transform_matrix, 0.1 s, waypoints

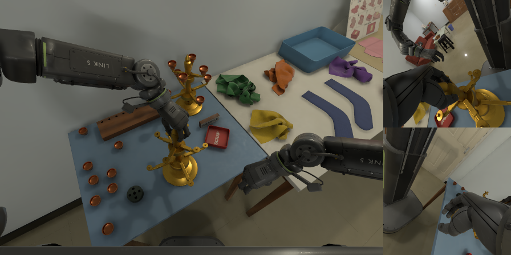R 294 -182 182, 0 0 -100, -26 97 0, 20, tips 13 23 105, 20 56 105, 5 56 106, -8 34 55, -18 33 50. L 431 47 264, 1 -1 -100, 55 83 0, 20, tips 19 -23 104, 21 -57 106, 3 -54 105, -8 -36 47, -18 -35 43. Base. Head 0 54. Camera 128 -2 730, 58 0 -82, 0 -100 0
right matrix: -0.965 -0.262 0.004 0.294 -0.262 0.965 0.001 -0.182 -0.004 0.000 -1.000 0.182; gripper: 0.020; thumb: 0.013 0.023 0.105; index: 0.020 0.056 0.105; middle: 0.005 0.056 0.106; ring: -0.008 0.034 0.055; little: -0.018 0.033 0.050
left matrix: -0.832 0.555 0.007 0.431 0.555 0.832 -0.006 0.047 -0.009 -0.001 -1.000 0.264; gripper: 0.020; thumb: 0.019 -0.023 0.104; index: 0.021 -0.057 0.106; middle: 0.003 -0.054 0.105; ring: -0.008 -0.036 0.047; little: -0.018 -0.035 0.043
base: 0.000 0.000 0.000
head: 0.001 0.950

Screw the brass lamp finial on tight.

right matrix: -0.965 -0.263 0.002 0.293 -0.263 0.965 0.001 -0.182 -0.002 0.000 -1.000 0.182; gripper: 0.021; thumb: 0.012 0.022 0.105; middle: 0.005 0.056 0.105
left matrix: -0.749 0.662 -0.003 0.429 0.662 0.749 -0.006 0.048 -0.001 -0.007 -1.000 0.264; gripper: 0.005; thumb: 0.009 -0.053 0.090; index: 0.018 -0.038 0.099; middle: 0.005 -0.042 0.099; ring: -0.008 -0.035 0.048; little: -0.018 -0.034 0.043
base: -0.001 0.000 0.000
head: 0.017 0.946
